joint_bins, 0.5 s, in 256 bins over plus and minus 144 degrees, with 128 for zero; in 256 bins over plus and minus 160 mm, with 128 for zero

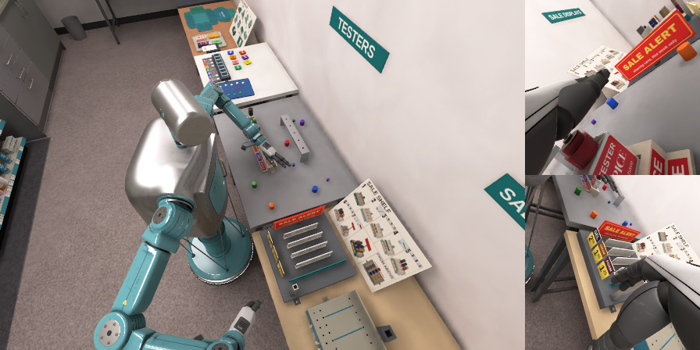R joints 124 116 -114 108 113 -80 -67, 279 -485 188, 0 0 -100, 51 86 0, 96, tips 15 -12 123, 24 105 124, 4 106 125. L joints -16 71 -21 120 44 -2 4, 373 257 50, 35 -27 -90, -69 58 -44, 30, tips 55 -104 74, 27 -144 97, 5 -154 102. Torso joints 342. Base. Camera 355 -535 1114, -4 56 -83, 100 4 -2

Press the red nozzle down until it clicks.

128 128 128 128 128 128 128 255 128 128 128 128 128 128 128 128 128 127 128 129 129 128 127 128 79 128 128 128 128 128 128 128 128 128 128 128 128 128
